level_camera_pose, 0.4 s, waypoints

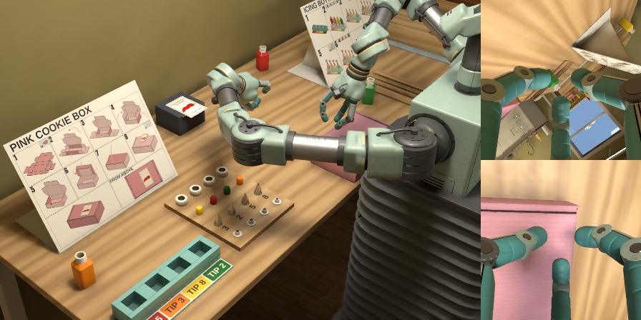R 276 963 1517, -30 95 -1, -41 -12 91, 30, tips 0 -23 147, 20 12 147, -19 11 147. L 63 959 1657, 43 57 70, -70 -28 65, 23, tips 0 19 147, 17 -10 146, -17 -10 146. Base. Camera 1123, 1 59 81, 100 -1 0
R569741629470595499459488591030t500500500i500500500m500500500 L516740664543557570430472565023t500500500i500500500m500500500 B500500500

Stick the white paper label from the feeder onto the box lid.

R569741629470595499459488591029 L512737672529535589438436545024
